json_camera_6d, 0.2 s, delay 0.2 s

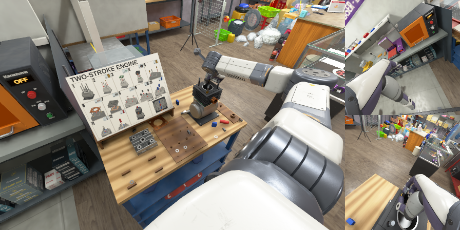R 196 -178 843, -19 48 86, 76 -48 44, 1, tips 20 35 106, 20 56 99, 7 44 63, -10 43 56, -22 42 51. L -575 233 18, 0 68 73, 70 53 -49, 96, tips 15 12 123, 21 -106 124, 4 -106 125, -13 -107 122, -28 -104 102. Base. Head -44 47. Camera 687, 0 -69 -73
{"right": {"position": [0.196, -0.178, 0.843], "rotation": [-0.623, -0.733, 0.274, 0.759, -0.481, 0.438], "gripper": 0.001, "thumb": [0.020, 0.035, 0.106], "index": [0.020, 0.056, 0.099], "middle": [0.007, 0.044, 0.063], "ring": [-0.010, 0.043, 0.056], "little": [-0.022, 0.042, 0.051]}, "left": {"position": [-0.575, 0.233, 0.018], "rotation": [0.719, -0.507, 0.475, 0.695, 0.525, -0.491], "gripper": 0.096, "thumb": [0.015, 0.012, 0.123], "index": [0.021, -0.106, 0.124], "middle": [0.004, -0.106, 0.125], "ring": [-0.013, -0.107, 0.122], "little": [-0.028, -0.104, 0.102]}, "base": [0.000, 0.000, 0.000], "head": [-0.770, 0.819]}

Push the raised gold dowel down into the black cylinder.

{"right": {"position": [0.193, -0.160, 0.858], "rotation": [-0.630, -0.717, 0.299, 0.756, -0.477, 0.448], "gripper": 0.000, "thumb": [0.020, 0.037, 0.104], "index": [0.021, 0.053, 0.099], "middle": [0.007, 0.045, 0.064], "ring": [-0.010, 0.043, 0.056], "little": [-0.022, 0.042, 0.051]}, "left": {"position": [-0.576, 0.227, 0.023], "rotation": [0.719, -0.505, 0.478, 0.695, 0.522, -0.495], "gripper": 0.096, "thumb": [0.015, 0.012, 0.123], "index": [0.021, -0.106, 0.124], "middle": [0.004, -0.106, 0.125], "ring": [-0.013, -0.107, 0.122], "little": [-0.028, -0.104, 0.102]}, "base": [0.000, 0.000, 0.000], "head": [-0.769, 0.819]}
